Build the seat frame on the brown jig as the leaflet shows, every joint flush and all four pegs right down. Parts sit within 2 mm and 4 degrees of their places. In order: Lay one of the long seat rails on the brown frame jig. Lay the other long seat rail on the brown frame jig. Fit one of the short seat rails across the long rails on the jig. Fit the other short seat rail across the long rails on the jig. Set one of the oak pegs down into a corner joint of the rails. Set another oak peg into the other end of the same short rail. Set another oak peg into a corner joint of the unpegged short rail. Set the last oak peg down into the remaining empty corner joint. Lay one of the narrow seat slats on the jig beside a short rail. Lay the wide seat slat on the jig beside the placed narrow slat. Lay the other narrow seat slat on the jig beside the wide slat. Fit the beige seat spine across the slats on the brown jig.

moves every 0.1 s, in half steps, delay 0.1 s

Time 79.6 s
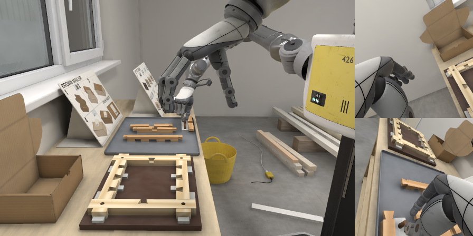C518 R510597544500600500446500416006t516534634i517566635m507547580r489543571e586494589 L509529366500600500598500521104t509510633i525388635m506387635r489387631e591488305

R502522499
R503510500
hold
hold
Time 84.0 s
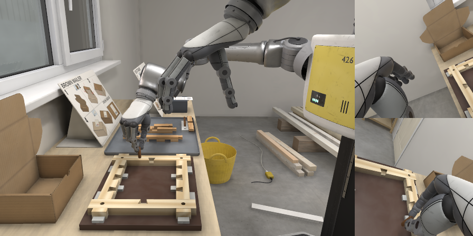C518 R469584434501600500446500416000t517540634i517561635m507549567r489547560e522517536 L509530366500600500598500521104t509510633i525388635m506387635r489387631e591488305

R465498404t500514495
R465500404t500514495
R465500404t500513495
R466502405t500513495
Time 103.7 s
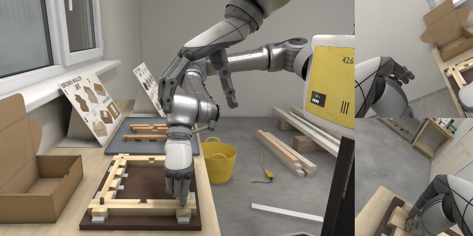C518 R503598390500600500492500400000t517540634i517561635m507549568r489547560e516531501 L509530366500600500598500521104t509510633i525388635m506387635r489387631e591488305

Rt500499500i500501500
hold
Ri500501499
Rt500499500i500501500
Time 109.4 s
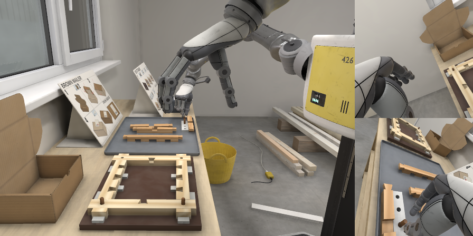C518 R510595562500600500446500416006t516535635i517567635m507547580r489544571e590492590 L509530366500600500598500521104t509510633i525388635m506387635r489387631e591488305

R502496496
hold
R502498499
R502500499
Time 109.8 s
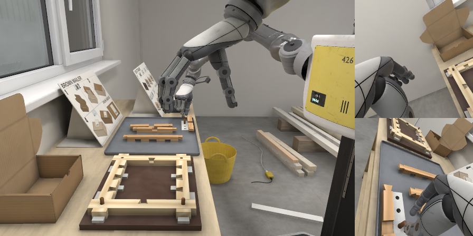C518 R510595562500600500446500416006t516535635i517567635m507547580r489544571e590492590 L509530366500600500598500521104t509510633i525388635m506387635r489387631e591488305

R503514498
R503526498
R502528499
R502522499
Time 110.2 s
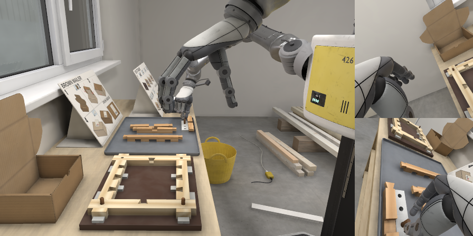C518 R510600562500600500446500416006t516535635i517567635m507547580r489544571e588494590 L509530366500600500598500521104t509510633i525388635m506387635r489387631e591488305

R502510499
hold
hold
Rt501505499i500497500
R502498499t501506499i500496500
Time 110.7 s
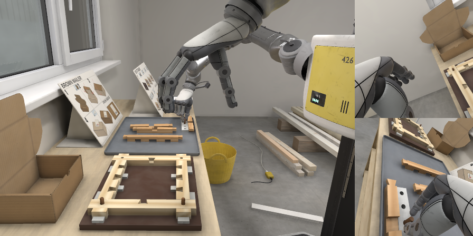C518 R510601562500600500446500416006t516535635i517567635m507547580r489544571e587495590 L509530366500600500598500521104t509510633i525388635m506387635r489387631e591488305

Rt501506500i500496500
Ri500495500
Rt500501499i500498499
Rt500506497i501493497m500500498r500500498
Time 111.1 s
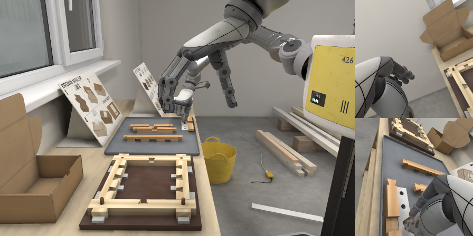C518 R510601562500600500446500416000t517539635i517563636m507547580r489544571e587495590 L509530366500600500598500521104t509510633i525388635m506387635r489387631e591488305

Rt501512495i502489495m500500496r500500497
Rt501513496i502488496r500500497
Rt501513496m500500497r500500497
Rt501512496m500500497r500500497
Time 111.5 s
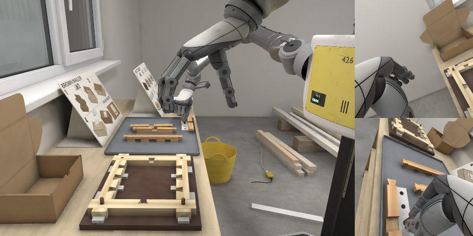C518 R510601562500600500446500416000t517540634i517562635m507547577r489544568e587495590 L509530366500600500598500521104t509510633i525388635m506387635r489387631e591488305

Rt501512496m500500497r500500497
Rt501512496m500500497r500501497
Rt501512496m500500497r500501497
R502488499t501512496m500500497r500501497
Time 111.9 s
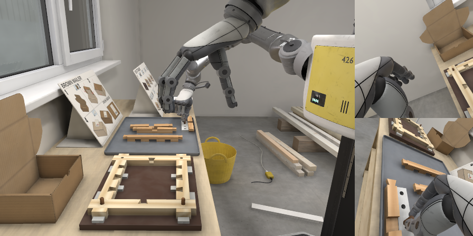C518 R510601562500600500446500416000t517541634i517562635m507548573r489544564e587495590 L509530366500600500598500521104t509510633i525388635m506387635r489387631e591488305

R502470499t501512496m500500497r500501497
R500450493t501512496m500500497
R493430480t501512496m500501497r500501498
R480430457t501512496r500501499
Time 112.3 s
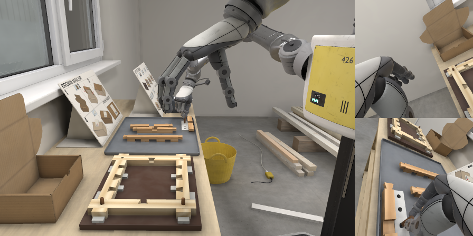C518 R509594561500600500446500416000t517541634i517562635m507548569r489546561e591491589 L509530366500600500598500521104t509510633i525388635m506387635r489387631e591488305

R467448432t501512496
R455470414t501512496
R452486406t501512496
R452494403t501512496e438522487
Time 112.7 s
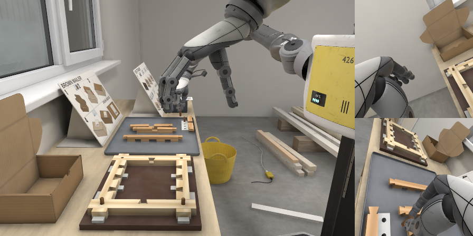C518 R502585548500600500446500416000t517541634i517562635m507549568r489546560e588492589 L509530366500600500598500521104t509510633i525388635m506387635r489387631e591488305

R452496403t501512496
R452496403t501512496
R453500405t501512496
R453498405t501512496
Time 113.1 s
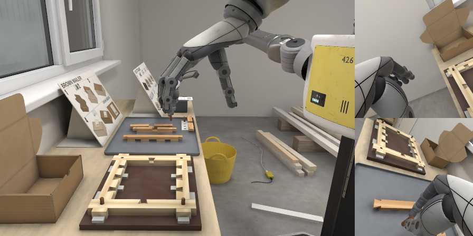C518 R490584525501600500446501416000t517541634i517562635m507549568r489546560e570498584 L509530366500600500598500521104t509510633i525388635m506387635r489387631e591488305

R453498405t501512496
R453498405t501512496e422522456
R452500406t501512496
R451498405t501512496
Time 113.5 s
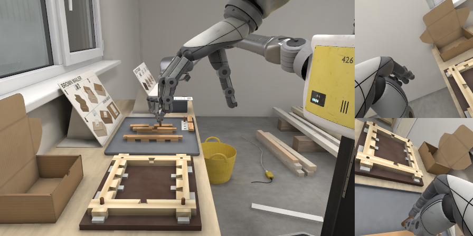C518 R479584505501600500446501416000t517541634i517562635m507549568r489546560e554503576 L509530366500600500598500521104t509510633i525388635m506387635r489387631e591488305

R452498406t501512496
R453500405t501512496
R452500406t501512496e430520430
R452498406t501512496e433514425
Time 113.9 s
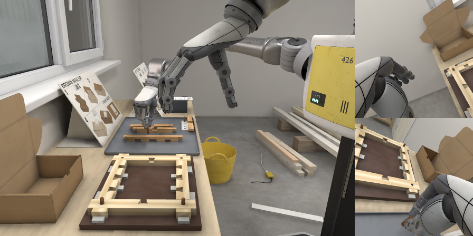C518 R468584484501600500446500416000t517541634i517562635m507549568r489546560e539508563 L509530366500600500598500521104t509510633i525388635m506387635r489387631e591488305

R452498406t501512496
R454502409t501512496
R459506419t501512496
R465514434t501512496
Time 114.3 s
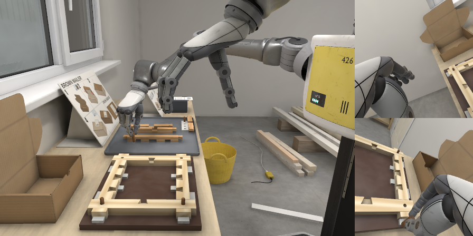C518 R459584467501600500446500416000t517541634i517562635m507549568r489546560e530510550 L509530366500600500598500521104t509510633i525388635m506387635r489387631e591488305

R474522449t501512496
R485526466t501512496
R492528486t501512496
R499520498t501512496
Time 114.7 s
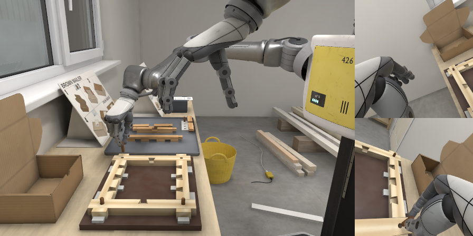C518 R452589454500600500446500416000t517541634i517562635m507549568r489546560e523516538 L509530366500600500598500521104t509510633i525388635m506387635r489387631e591488305

Rt501512496
Rt501512496
Rt501512496
Rt501512496
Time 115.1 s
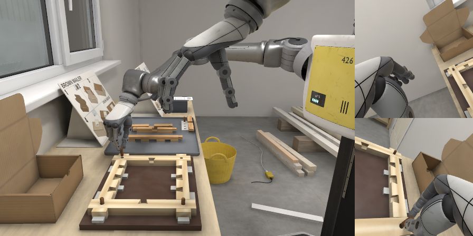C518 R452591454500600500446500416000t517541634i517562635m507549568r489546560e523517538 L509530366500600500598500521104t509510633i525388635m506387635r489387631e591488305

Rt501512496
Rt501512496
R504500502t501512496
Rt501512496
Rt501512496
R501498502t501512496
Rt501512496
Rt501512496
R503502500t501512496
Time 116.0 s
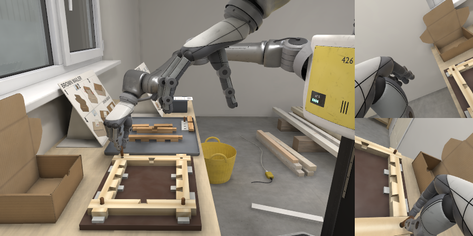C518 R452591454500600500446500416000t517541634i517562635m507549568r489546560e523517539 L509530366500600500598500521104t509510633i525388635m506387635r489387631e591488305

R503506500t501512496
R500506500t501512496
R500504500t501512496
R503502498t501512496
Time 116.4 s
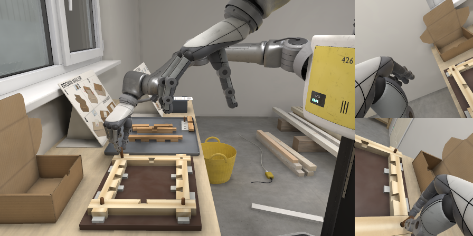C518 R452593454500600500446500416000t517541634i517562635m507549568r489546560e523518538 L509530366500600500598500521104t509510633i525388635m506387635r489387631e591488305

R506502498t501512496
R506500501t501512496
R504500505t501512496
R501500504t501512496
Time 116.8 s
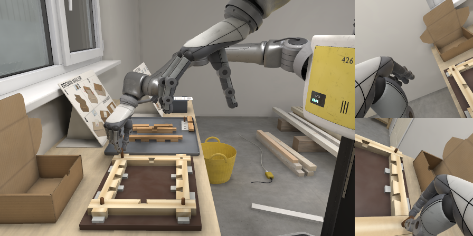C518 R452593454500600500446500416000t517541634i517562635m507549568r489546560e523518538 L509530366500600500598500521104t509510633i525388635m506387635r489387631e591488305

R498502501t501512496
R500506500t501512496
R504508499t501512496e496500491
R504508499t501512496e494502489
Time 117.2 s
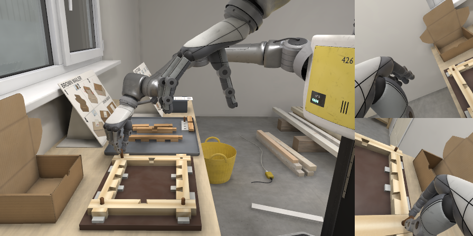C518 R452595455500600500446500416000t517541634i517562635m507549568r489546560e523518538 L509530366500600500598500521104t509510633i525388635m506387635r489387631e591488305

R502508499t501512496
R503510500t501512496
R503508500t501512496
R503508500t501512496
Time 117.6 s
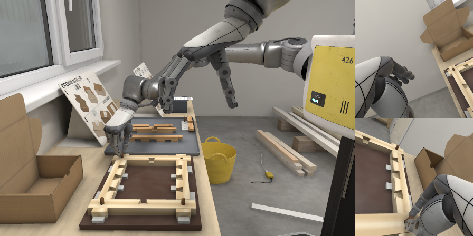C518 R452597454500600500446500416000t517541634i517562635m507549568r489546560e523519537 L509530366500600500598500521104t509510633i525388635m506387635r489387631e591488305

R503508500t501512496
Rt501512496
Rt501512496
Rt501512496
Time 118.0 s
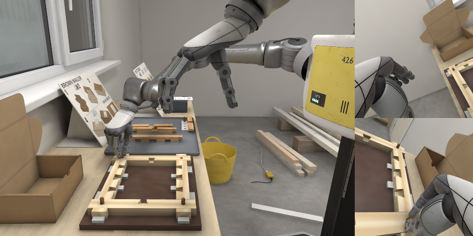C518 R452598454500600500446500416000t517541634i517562635m507549568r489546560e523520537 L509530366500600500598500521104t509510633i525388635m506387635r489387631e591488305

Rt501512496
Rt500509497i501491497
Rt500503499i500497499
Rt500499500i500501500
hold
Ri500501500
Rt500499500i500501500
Rt500497500i500503500
Rt499493500i499507500m500499503r500499503
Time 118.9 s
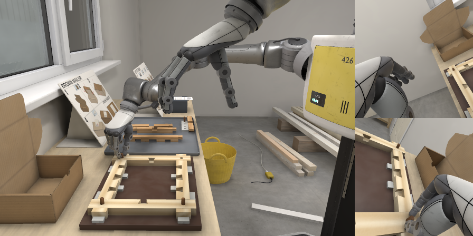C518 R452598454500600500446500416002t517538634i517564635m507549568r489546560e523520537 L509530366500600500598500521104t509510633i525388635m506387635r489387631e591488305

Ri499506500m500498505r500499506
Ri499505500m500499508r500499506
Rr500499506
Ri500501500m500501504r500499505
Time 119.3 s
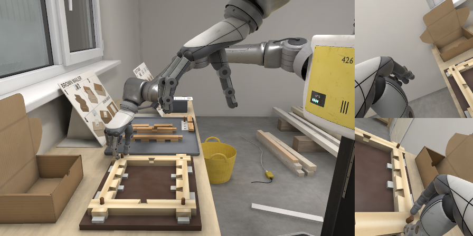C518 R452598454500600500446500416010t516532634i517570635m507547575r489545566e523520537 L509530366500600500598500521104t509510633i525388635m506387635r489387631e591488305

R503496500m500500502r500499504
R503494500i500499500m500500502r500499502
R503490500m499500502
R503474500m499500502
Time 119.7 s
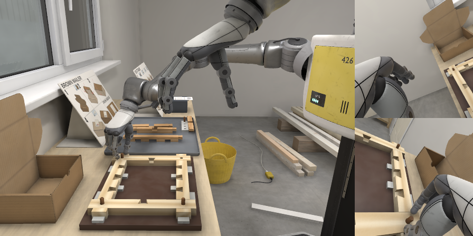C518 R452598454500600500446500416011t515532634i517571635m507547578r489544571e523520537 L509530366500600500598500521104t509510633i525388635m506387635r489387631e591488305

R505458506500498500500m500500502
R518454534500494500500
R533458563500488500500
R544472585500486500500t500503500i500497500
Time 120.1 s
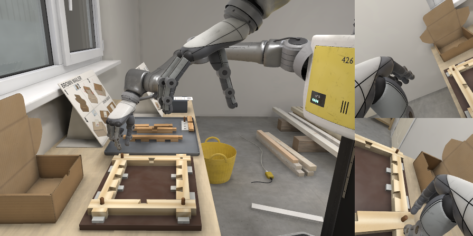C518 R454590459499600500448500415011t515532634i517570635m507547580r489543571e525516541 L509530366500600500598500521104t509510633i525388635m506387635r489387631e591488305

R549486595499484498500i500498500e542484569
R550498600500482497500t500500501i500501500e549486568
R550498600500482497500t500501500i500498500e547494562
R551500597500482497500t500504499i500496499m500500499e554494562
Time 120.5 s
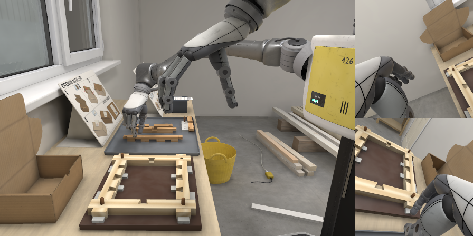C518 R466587482499600500460500408008t516533634i517569635m507547580r489543571e538511561 L509530366500600500598500521104t509510633i525388635m506387635r489387631e591488305

R552500599502482499500t500501500i499500500m499500500e551490554
R552500599502484499500i500501500
R550498600500484497500t500504499i500496499m500500499r500500499
R549500598500482497500t500499500i500501500m500500501r500500501
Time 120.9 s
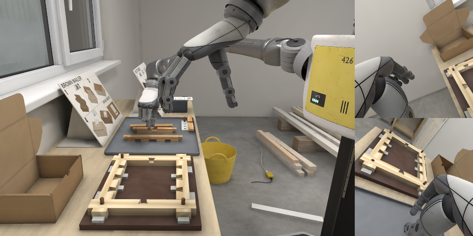C518 R476587503499600500472500404005t516535634i517566635m506547580r489543571e551508573 L509530366500600500598500521104t509510633i525388635m506387635r489387631e591488305

R549500598500482497500t500501499i500501500m500500501r500500501
R551500597500482497500t500505499i500497499m500500499r500500499
R552498599500482497500t501511497i501491497m500500496r500500497
R552498599502484499500t501512497i502489497r500500497
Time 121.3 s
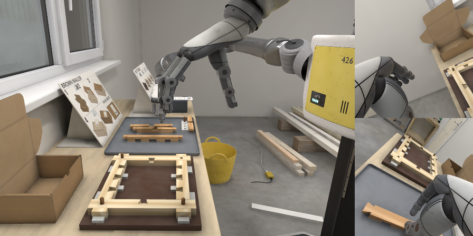C518 R487587524499600500485500401000t517541632i517562633m507547578r489543570e563506582 L509530366500600500598500521104t509510633i525388635m506387635r489387631e591488305

R550498600502484499500t500507498i501494499m500500497r500500497
R550500600500482497500t498489503i499508503m500500502r500500503
R549500598500482497500i498508503
R551500597500482497500r500500503
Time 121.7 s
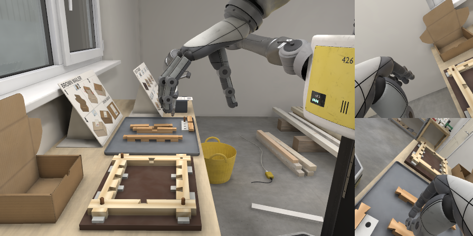C518 R497587545499600500497500400002t516537634i517565635m507547578r489543571e573503586 L509530366500600500598500521104t509510633i525388635m506387635r489387631e591488305

R551500597502482499500m500500502
R547504589502484499500
R543510580502486499500
R533520563500490497500e500502500
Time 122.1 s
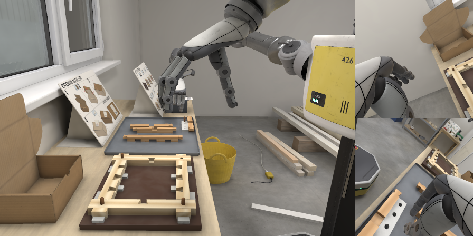C518 R506588562499600500508500400006t516534634i517566636m507547580r489543571e578500588 L509529366500600500598500521104t509510633i525388635m506387635r489387631e591488305

R525526546500492497500
R514526522
R506524508
R503512500
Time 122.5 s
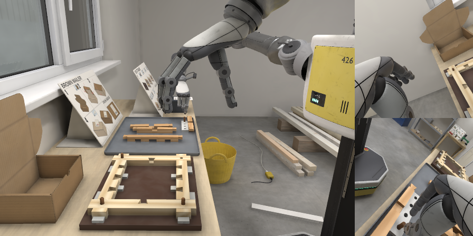C518 R510594571501600500513499401006t516534634i517567636m507547580r489543571e577502588 L509530366500600500598500521104t509510633i525388635m506387635r489387631e591488305

R502502499501500502500
R502498499
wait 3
R503498498
R502496496
